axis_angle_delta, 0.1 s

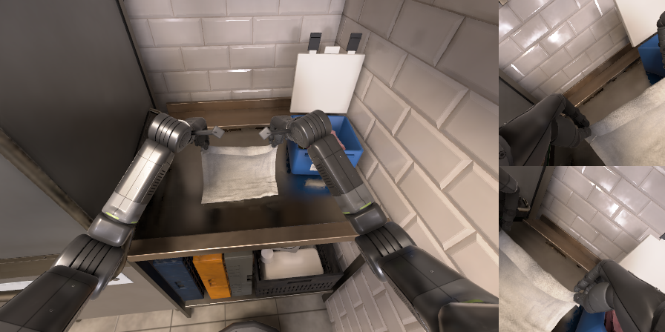R 617 -143 1018, 26 10 -96, 95 12 27, 0, tips 16 39 125, 22 54 127, 2 48 126, -13 47 121, -28 49 109. L 627 82 1021, 26 -10 -96, -96 12 -27, 0, tips 18 -37 125, 21 -53 126, 8 -50 126, -13 -47 122, -28 -49 110. Base. Head -6 46. Camera 74 -8 1476, 69 -7 -72, -10 -100 0

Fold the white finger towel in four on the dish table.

right position: 1.7 0.0 -2.0; rotation: 0.20 0.98 -0.09 0.4; thumb: 0.4 3.9 -2.1; index: -0.4 -2.6 -1.2; middle: 0.3 -1.0 -0.6; ring: 0.0 0.0 0.0; little: 0.0 0.0 0.0
left position: 1.5 0.0 -2.2; rotation: -0.90 0.33 0.28 0.1; thumb: 0.2 -3.8 -2.0; index: -0.3 2.4 -1.1; middle: -0.3 1.2 -0.7; ring: 0.0 0.0 0.0; little: 0.0 -0.1 0.0
base: 0.0 0.0 0.0
head: 0.1 0.0
